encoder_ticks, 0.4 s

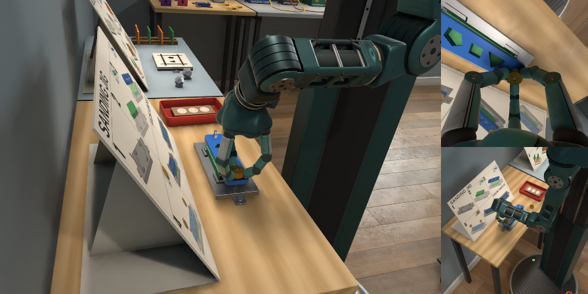R joints 69 -1 93 -40 -94 -88, 119 -297 52, 1 -1 -100, 95 30 0, 21, tips 0 -19 150, 16 9 151, -16 9 151. Torso joints 835. Base. Camera 673 -388 432, -86 8 -51, 5 100 9
2833,2037,3110,1594,984,1041,21,0,-19,150,16,9,151,-16,9,151,835,0,0,2048

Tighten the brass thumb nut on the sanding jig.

2850,2091,3048,1624,836,1228,22,0,-20,150,18,10,151,-17,9,151,835,0,0,2048
